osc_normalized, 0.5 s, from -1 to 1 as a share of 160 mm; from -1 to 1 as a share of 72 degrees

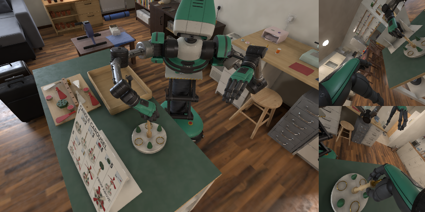R 605 -217 187, 1 0 -100, -2 100 0, 20, tips 15 29 124, 24 64 125, 6 64 125, -10 40 66, -21 39 60. L 556 149 310, 42 -6 -90, -65 67 -35, 96, tips 15 12 123, 21 -106 124, 4 -106 125, -13 -107 122, -28 -104 102. Base. Camera 1109 -154 834, -67 -2 -74, -5 100 2

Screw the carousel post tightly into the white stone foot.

[0.000, 0.000, 0.000, 0.000, 0.000, 0.000, 0.87, 0.000, 0.034, 0.000, -0.004, -0.056, 0.001, -0.001, -0.049, 0.005, 0.000, 0.000, 0.000, 0.000, 0.000, 0.000, 0.000, 0.000, 0.000, 0.000, 0.000, 0.000, -1.00, 0.000, 0.000, 0.000, 0.000, 0.000, 0.000, 0.000, 0.000, 0.000, 0.000, 0.000, 0.000, 0.000, 0.000, 0.000, 0.000, 0.000, 0.000]
